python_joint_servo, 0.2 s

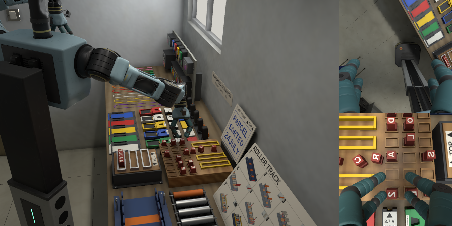R joints 46 42 -65 63 -123 97 73, 433 -396 67, -39 -26 -89, -58 82 2, 30, tips 19 -23 131, 19 23 131, -19 23 131, -19 -23 131. L joints 139 61 -109 123 -58 98 -29, 353 213 464, 0 0 -100, 0 -100 0, 112, tips 19 66 131, 19 -66 131, -19 -66 131, -19 66 131. Torso joints 889. Base. Camera -768 -871 911, 79 36 -49, 42 -91 2
right.servo_j([0.811, 0.739, -1.127, 1.098, -2.143, 1.700, 1.275])
right.gripper.move(0.030)
right.move_thumb(0.019, -0.023, 0.131)
right.move_index(0.019, 0.023, 0.131)
right.move_middle(-0.019, 0.023, 0.131)
right.move_ring(-0.019, -0.023, 0.131)
left.servo_j([2.418, 1.060, -1.905, 2.149, -1.012, 1.706, -0.512])
left.gripper.move(0.112)
left.move_thumb(0.019, 0.066, 0.131)
left.move_index(0.019, -0.066, 0.131)
left.move_middle(-0.019, -0.066, 0.131)
left.move_ring(-0.019, 0.066, 0.131)
torso.move(0.889)
base.move(0.000, 0.000, 0.000)

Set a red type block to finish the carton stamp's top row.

right.servo_j([0.822, 0.704, -1.137, 1.029, -2.163, 1.669, 1.248])
right.move_index(0.019, 0.024, 0.131)
right.move_middle(-0.019, 0.024, 0.131)
right.move_ring(-0.019, -0.024, 0.131)
left.servo_j([2.418, 1.061, -1.905, 2.150, -1.011, 1.706, -0.511])
